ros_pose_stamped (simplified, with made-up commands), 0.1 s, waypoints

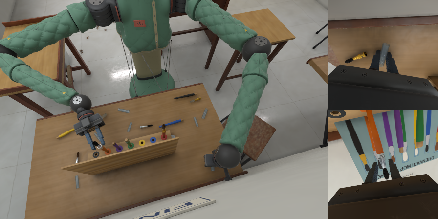R 804 -350 165, 96 26 -11, -26 97 2, 31. L 985 127 12, 0 1 -100, -26 -97 -1, 18. Base. Camera 1032 -122 807, -44 11 -89, 25 97 0
right_pose: {position: {x: 0.8036, y: -0.3505, z: 0.1655}, orientation: {x: -0.092, y: 0.739, z: 0.095, w: 0.661}}
right_gripper: {position: 0.0305}
left_pose: {position: {x: 0.9854, y: 0.1271, z: 0.0125}, orientation: {x: -0.991, y: 0.132, z: 0.000, w: 0.003}}
left_gripper: {position: 0.0175}
base: {forward: 0.0000, left: 0.0000, turn_left: 0.000}

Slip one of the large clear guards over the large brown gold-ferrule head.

right_pose: {position: {x: 0.7711, y: -0.3527, z: 0.1616}, orientation: {x: -0.091, y: 0.741, z: 0.093, w: 0.658}}
left_pose: {position: {x: 0.9715, y: 0.1125, z: 0.0508}, orientation: {x: -0.989, y: 0.131, z: -0.067, w: -0.006}}
left_gripper: {position: 0.0144}
base: {forward: 0.0000, left: 0.0001, turn_left: 0.001}
